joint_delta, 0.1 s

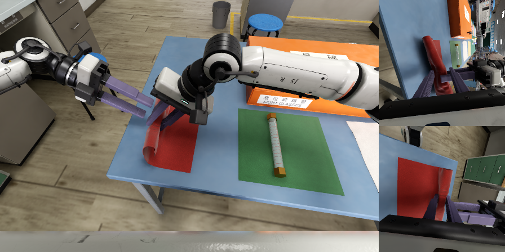R joints 76 23 -82 105 -101 61 -91, 425 90 70, 9 56 -82, 12 82 57, 24. L joints 67 55 -75 88 -46 68 10, 462 123 91, -13 -84 -53, -7 -52 85, 50. Torso joints 301. Base. Head 0 55. Camera 142 0 459, 57 0 -82, 0 -100 0

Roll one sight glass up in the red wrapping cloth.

R457543513528484430473493 L500501500500500501500500 B500500500
